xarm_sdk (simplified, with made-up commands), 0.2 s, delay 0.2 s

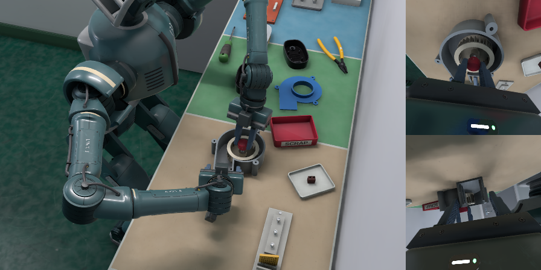R 388 -164 46, -28 77 -57, -94 -34 0, 70. L 406 -67 67, -2 -30 -95, 100 -5 0, 27. Base. Camera 685 -856 1062, -30 58 -76, 90 44 -2
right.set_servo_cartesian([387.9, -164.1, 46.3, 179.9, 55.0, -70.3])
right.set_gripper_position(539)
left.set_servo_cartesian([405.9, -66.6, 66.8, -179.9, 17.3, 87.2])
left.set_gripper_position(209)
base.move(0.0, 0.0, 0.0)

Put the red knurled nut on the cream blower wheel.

right.set_servo_cartesian([387.9, -164.2, 46.2, 180.0, 55.0, -70.2])
right.set_gripper_position(446)
left.set_servo_cartesian([406.0, -66.6, 67.0, -179.9, 17.3, 87.2])
left.set_gripper_position(164)
base.move(-0.1, 0.0, 0.0)
